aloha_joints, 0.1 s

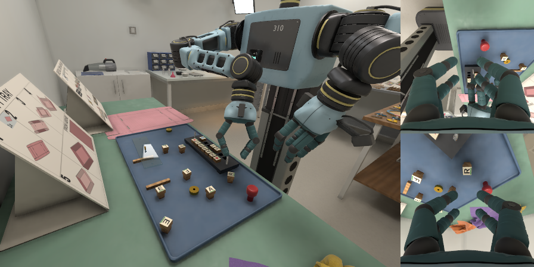R joints 75 -1 -95 99 -126 74 148, 363 170 120, 28 30 -91, -73 68 0, 30, tips 18 -23 131, 19 23 131, -19 23 131, -19 -23 131. L joints 93 104 -102 140 -81 73 34, 295 277 167, 0 -34 -94, 100 0 1, 31, tips 19 23 131, 19 -24 132, -19 -23 131, -19 23 131. Torso joints 727. Base. Camera 671 471 374, -49 -75 -44, -85 52 6
[1.627, 1.808, -1.784, 2.447, -1.417, 1.272, 0.586, 0.27, 0.019, 0.023, 0.131, 0.019, -0.024, 0.132, -0.019, -0.023, 0.131, -0.019, 0.023, 0.131, 1.310, -0.022, -1.665, 1.733, -2.200, 1.287, 2.582, 0.27, 0.018, -0.023, 0.131, 0.019, 0.023, 0.131, -0.019, 0.023, 0.131, -0.019, -0.023, 0.131, 0.727, 0.000, 0.000, 0.000]

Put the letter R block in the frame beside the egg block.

[1.627, 1.807, -1.784, 2.447, -1.417, 1.272, 0.585, 0.28, 0.018, 0.023, 0.131, 0.019, -0.024, 0.131, -0.019, -0.022, 0.131, -0.019, 0.023, 0.131, 1.242, -0.040, -1.736, 1.666, -2.289, 1.215, 2.599, 0.27, 0.018, -0.023, 0.131, 0.019, 0.024, 0.131, -0.019, 0.023, 0.131, -0.019, -0.023, 0.131, 0.727, 0.000, 0.000, 0.000]
